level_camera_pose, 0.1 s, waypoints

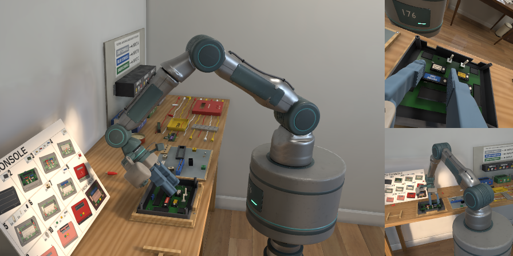R -44 628 1097, 70 69 -18, -15 -9 -98, 50. Base. Camera 660, 1 35 94, 100 -4 0
R489657524570569482485491402050 B500500500

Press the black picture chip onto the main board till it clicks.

R489657524570569483485491402055 B500499500
